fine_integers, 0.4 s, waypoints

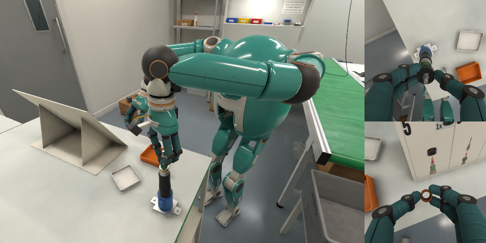R 559 -196 88, 55 5 -84, 23 -97 9, 12, tips 0 -15 145, 12 14 146, -12 14 146. L 608 198 228, 2 0 -100, 8 -100 0, 21, tips 0 22 145, 12 -15 146, -12 -17 146. Base. Camera 771 503 551, -50 -68 -53, -82 58 2
55875,-19641,8805,29658,3797,8914,1213,0,-1528,14549,1151,1396,14649,-1152,1394,14610,60816,19791,22754,-31389,-1183,-245,2109,0,2227,14510,1151,-1480,14607,-1152,-1705,14615,0,0,0

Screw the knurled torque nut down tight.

55770,-19653,8878,29651,3796,8933,0,0,-1064,14367,1152,1052,14504,-1151,1026,14542,60411,19656,22752,-28991,11899,-117,609,0,1053,14121,1151,-693,14308,-1152,-947,14392,-20,16,2
